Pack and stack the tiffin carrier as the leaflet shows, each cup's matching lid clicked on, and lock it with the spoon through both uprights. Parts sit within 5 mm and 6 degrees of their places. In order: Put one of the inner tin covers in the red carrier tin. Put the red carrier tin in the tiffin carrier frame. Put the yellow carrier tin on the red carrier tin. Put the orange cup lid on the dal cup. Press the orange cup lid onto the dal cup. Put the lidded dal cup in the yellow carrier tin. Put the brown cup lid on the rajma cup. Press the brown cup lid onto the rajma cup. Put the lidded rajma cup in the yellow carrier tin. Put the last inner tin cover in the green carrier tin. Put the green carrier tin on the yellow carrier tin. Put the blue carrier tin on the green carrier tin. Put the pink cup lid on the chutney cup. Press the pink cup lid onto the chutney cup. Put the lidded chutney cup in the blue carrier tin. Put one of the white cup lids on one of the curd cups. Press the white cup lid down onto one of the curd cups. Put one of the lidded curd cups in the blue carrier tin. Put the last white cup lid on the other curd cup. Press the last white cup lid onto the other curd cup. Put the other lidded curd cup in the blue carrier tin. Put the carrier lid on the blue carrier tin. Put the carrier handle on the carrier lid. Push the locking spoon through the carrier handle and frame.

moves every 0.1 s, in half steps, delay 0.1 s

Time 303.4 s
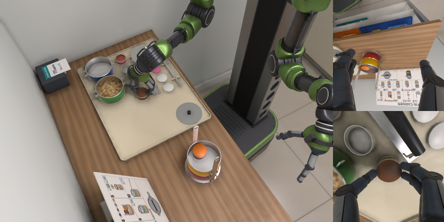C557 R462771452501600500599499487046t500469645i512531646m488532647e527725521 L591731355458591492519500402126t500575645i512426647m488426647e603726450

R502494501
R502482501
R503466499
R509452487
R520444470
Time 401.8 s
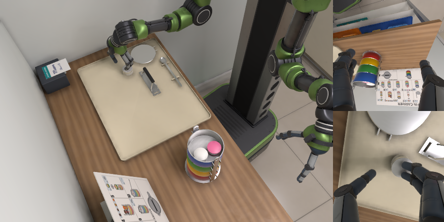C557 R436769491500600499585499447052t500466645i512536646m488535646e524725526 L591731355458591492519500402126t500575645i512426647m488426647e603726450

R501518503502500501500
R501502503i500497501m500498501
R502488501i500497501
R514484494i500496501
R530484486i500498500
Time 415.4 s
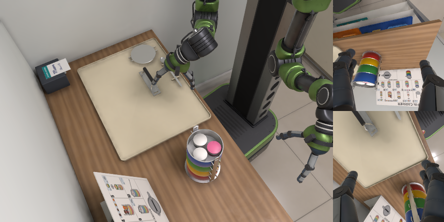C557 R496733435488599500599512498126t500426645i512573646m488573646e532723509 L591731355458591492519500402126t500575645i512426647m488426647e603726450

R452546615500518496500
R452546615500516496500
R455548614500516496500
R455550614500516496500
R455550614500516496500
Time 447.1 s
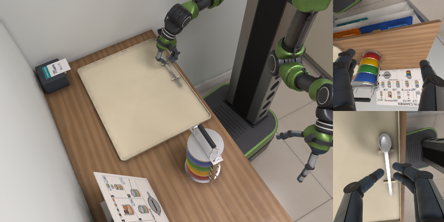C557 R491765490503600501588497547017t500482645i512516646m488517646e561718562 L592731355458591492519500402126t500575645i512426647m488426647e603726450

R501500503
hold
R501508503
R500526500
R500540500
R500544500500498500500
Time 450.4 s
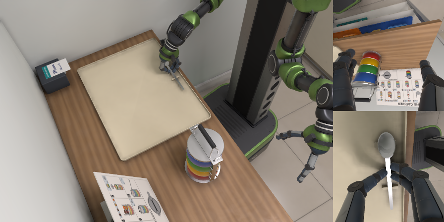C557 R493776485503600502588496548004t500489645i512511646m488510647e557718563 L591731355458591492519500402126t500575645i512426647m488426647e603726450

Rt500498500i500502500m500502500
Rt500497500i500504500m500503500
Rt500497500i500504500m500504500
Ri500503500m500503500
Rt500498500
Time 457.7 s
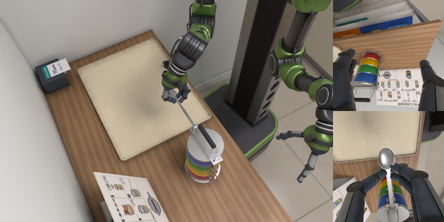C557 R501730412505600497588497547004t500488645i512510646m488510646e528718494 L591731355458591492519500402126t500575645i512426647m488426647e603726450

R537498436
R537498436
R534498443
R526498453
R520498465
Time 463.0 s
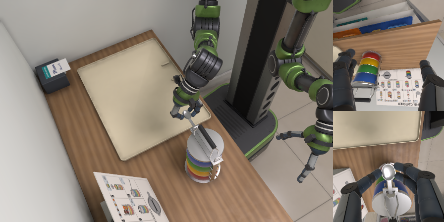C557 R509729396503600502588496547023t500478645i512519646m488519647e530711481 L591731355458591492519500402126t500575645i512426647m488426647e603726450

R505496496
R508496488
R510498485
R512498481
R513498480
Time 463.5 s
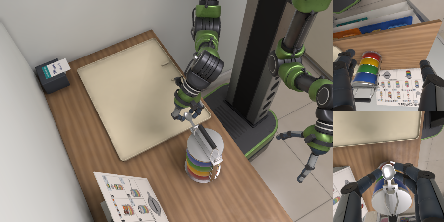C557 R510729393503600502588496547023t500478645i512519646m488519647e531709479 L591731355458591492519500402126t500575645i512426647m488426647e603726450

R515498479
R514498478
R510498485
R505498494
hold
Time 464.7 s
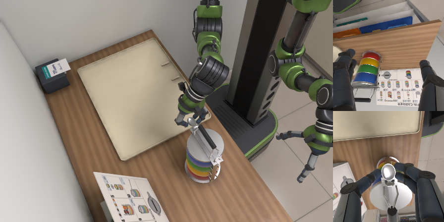C557 R512729389503600502588496547026t500477645i512520646m488520647e532707475 L591731355458591492519500402126t500575645i512426647m488426647e603726450

Rm500505500
Ri500502500
R498498508i500502500
R487496525
R475492548
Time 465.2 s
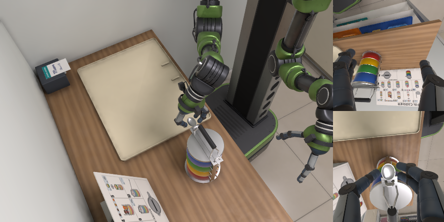C557 R512729390503600501588496547034t500474645i512524646m488525647e531707476 L591731355458591492519500402126t500575645i512426647m488426647e603726450

R463484568
R455476583
R451464592
R451458592
R458460582
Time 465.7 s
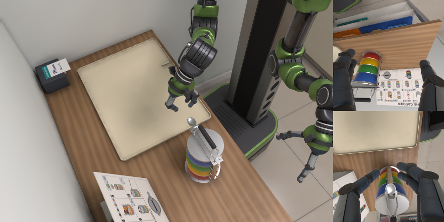C557 R504724405503600501588497547034t500474645i512525646m488526647e529713484 L591731355458591492519500402126t500575645i512426647m488426647e603726450

R466466566
R479480541
hold
hold
R500498504
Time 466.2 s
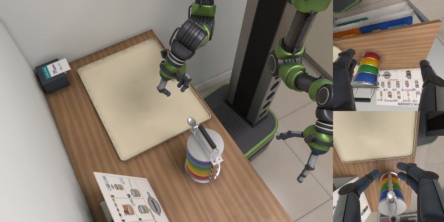C557 R498719415503600501588497547034t500474645i512525646m488526647e526715490 L591731355458591492519500402126t500575645i512426647m488426647e603726450

hold
hold
hold
hold
hold
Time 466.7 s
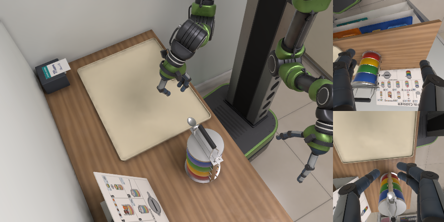C557 R498719415503600502588496547034t500474645i512525646m488526647e526715490 L591731355458591492519500402126t500575645i512426647m488426647e603726450

hold
hold
hold
hold
hold
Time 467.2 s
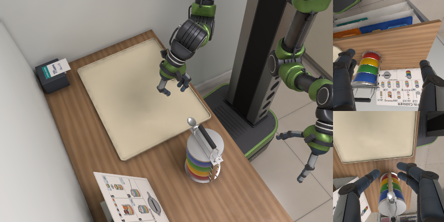C557 R498719415503600502588496547034t500474645i512525646m488526647e526715490 L591731355458591492519500402126t500575645i512426647m488426647e603726450

done
